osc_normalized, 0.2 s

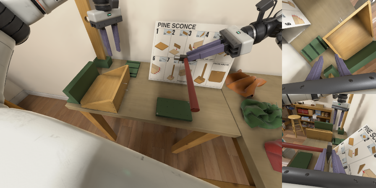R 570 -44 192, -17 85 -50, 98 20 0, 21. L 546 323 162, 0 0 -100, -94 35 0, 44. Base. Head 20 52. Camera 141 26 414, 58 21 -79, 34 -94 0

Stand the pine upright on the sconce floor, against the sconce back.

[0.000, 0.000, 0.000, 0.000, 0.000, 0.000, 1.00, 0.094, 0.111, 0.010, 0.335, -0.026, 0.208, 0.31, 0.000, 0.000, 0.000, 0.000, 0.000]
